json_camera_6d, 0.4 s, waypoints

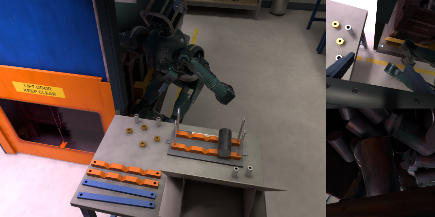R -643 -208 1966, 31 35 88, -95 16 27, 62. L 2 -133 1368, -51 56 66, 21 -66 72, 110. Base. Camera 1725, -1 -74 -67
{"right": {"position": [-0.643, -0.208, 1.966], "rotation": [0.043, 0.923, -0.382, -0.950, 0.156, 0.269], "gripper": 0.062}, "left": {"position": [0.002, -0.133, 1.368], "rotation": [-0.837, -0.503, -0.215, 0.209, -0.657, 0.724], "gripper": 0.110}, "base": [0.000, 0.000, 0.000]}

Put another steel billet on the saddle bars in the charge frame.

{"right": {"position": [-0.644, -0.217, 1.955], "rotation": [0.043, 0.925, -0.378, -0.950, 0.154, 0.270], "gripper": 0.052}, "left": {"position": [0.004, -0.132, 1.368], "rotation": [-0.835, -0.505, -0.218, 0.209, -0.657, 0.724], "gripper": 0.110}, "base": [0.000, 0.000, 0.000]}
